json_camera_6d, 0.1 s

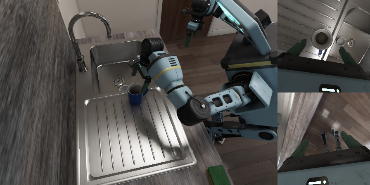R 302 -307 1058, 1 62 79, 54 -66 52, 110. L -3 -51 902, -29 68 68, -37 -73 57, 110. Camera 1714, 0 -62 -78
{"right": {"position": [0.302, -0.307, 1.058], "rotation": [-0.842, -0.422, 0.336, 0.539, -0.664, 0.517], "gripper": 0.110}, "left": {"position": [-0.003, -0.051, 0.902], "rotation": [-0.884, 0.087, -0.459, -0.369, -0.732, 0.573], "gripper": 0.110}}

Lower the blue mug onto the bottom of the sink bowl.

{"right": {"position": [0.302, -0.307, 1.058], "rotation": [-0.842, -0.422, 0.337, 0.539, -0.664, 0.517], "gripper": 0.110}, "left": {"position": [-0.009, -0.035, 0.910], "rotation": [-0.884, 0.087, -0.459, -0.369, -0.732, 0.572], "gripper": 0.110}}
